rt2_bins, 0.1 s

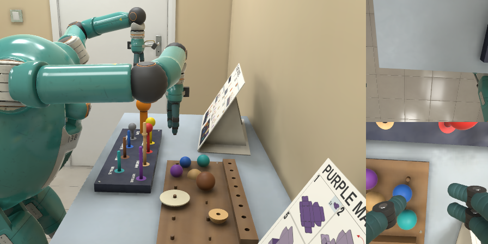R 453 47 123, 0 0 -100, -10 99 0, 43, tips 0 -31 146, 12 30 147, -12 29 147. L 283 460 216, 0 0 -100, 0 -100 0, 126, tips 0 75 145, 12 -74 147, -12 -74 147. Base. Camera 482 -1042 508, 0 95 -32, 100 1 3

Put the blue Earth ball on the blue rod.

0 137 118 117 129 128 127 167 128 128 128 128 128 128 128 128 128 128 128 128 128 128 128 0 128 128 128 128 128 128 128 128 128 128 128 128
